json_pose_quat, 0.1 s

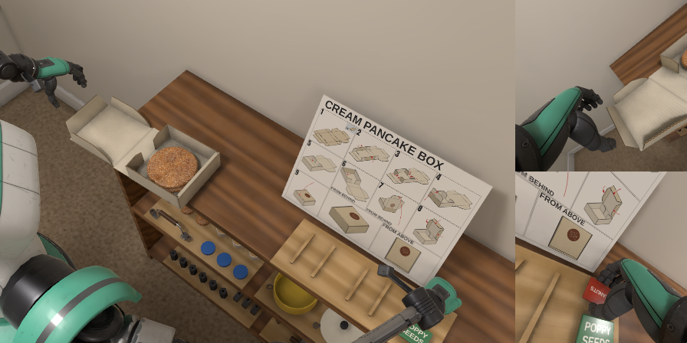R 587 -609 787, 0 0 -100, 98 -18 0, 44, tips 16 15 125, 21 74 126, 4 74 126, -13 74 122, -27 75 109. L 478 420 899, 8 -1 -100, -100 3 -8, 74, tips 15 -2 125, 21 -91 125, 4 -91 125, -13 -92 122, -28 -94 108. Base. Camera 13 -578 1948, 45 35 -82, 61 -79 0
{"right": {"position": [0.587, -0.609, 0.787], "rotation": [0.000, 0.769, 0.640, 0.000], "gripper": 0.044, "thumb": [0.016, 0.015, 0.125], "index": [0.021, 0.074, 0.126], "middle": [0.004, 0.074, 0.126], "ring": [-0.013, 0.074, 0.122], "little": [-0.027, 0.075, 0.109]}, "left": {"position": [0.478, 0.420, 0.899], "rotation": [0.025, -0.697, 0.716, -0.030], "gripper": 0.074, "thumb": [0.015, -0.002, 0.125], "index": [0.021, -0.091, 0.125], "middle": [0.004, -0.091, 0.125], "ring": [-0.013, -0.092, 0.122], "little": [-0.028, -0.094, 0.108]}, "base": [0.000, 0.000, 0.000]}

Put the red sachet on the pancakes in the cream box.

{"right": {"position": [0.586, -0.609, 0.790], "gripper": 0.030, "thumb": [0.016, 0.020, 0.124], "index": [0.021, 0.073, 0.125], "middle": [0.004, 0.076, 0.125], "ring": [-0.013, 0.073, 0.122], "little": [-0.027, 0.073, 0.109]}, "left": {"position": [0.478, 0.420, 0.898], "thumb": [0.015, -0.003, 0.125]}}
